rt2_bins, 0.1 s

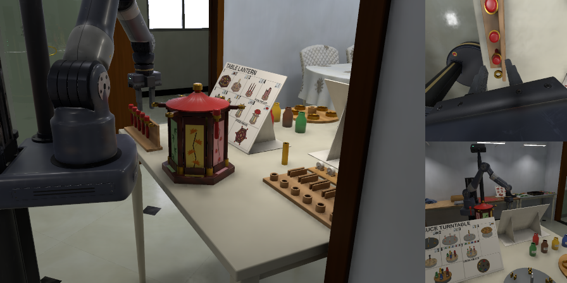R 202 468 148, 0 -1 -100, 87 49 -1, 37. Base. Camera 216 -892 483, 16 93 -33, 99 -16 1

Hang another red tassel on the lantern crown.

0 128 128 124 128 128 128 169 128 128 128
